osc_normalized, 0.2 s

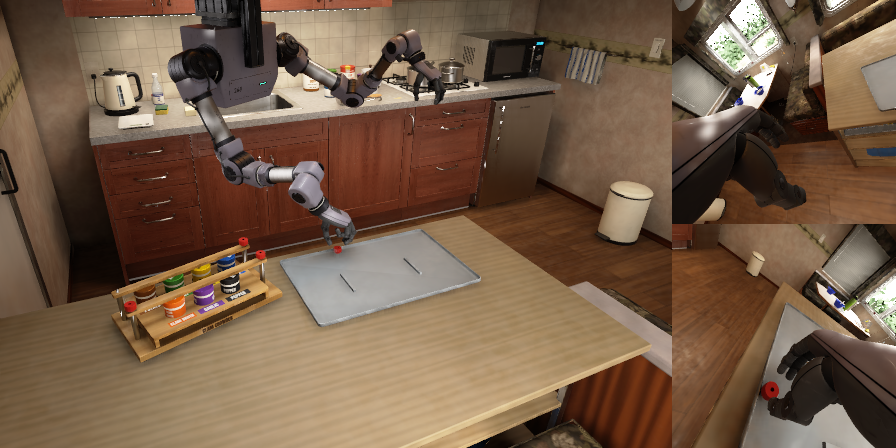R 558 -144 891, 1 0 -100, 64 76 1, 34, tips 15 22 124, 23 71 125, 5 71 125, -11 40 66, -27 38 59. L 539 459 1214, 0 0 -100, -100 -1 0, 66, tips 15 -6 125, 24 -88 125, 5 -87 126, -11 -40 66, -27 -38 59. Base. Camera 1322 -1231 1673, -51 72 -48, 81 58 1

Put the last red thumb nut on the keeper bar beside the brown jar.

[-0.004, -0.001, -0.014, 0.000, 0.000, 0.000, 0.28, 0.000, 0.000, 0.000, 0.000, 0.000, 0.000, 0.000, 0.000, 0.000, 0.000, 0.000, 0.000, 0.000, 0.000, 0.000, 0.000, 0.000, 0.000, 0.000, 0.000, 0.000, -0.38, 0.000, 0.000, 0.000, 0.000, 0.000, 0.000, 0.000, 0.000, 0.000, 0.000, 0.000, 0.000, 0.000, 0.000, 0.000, 0.000, 0.000, 0.000]
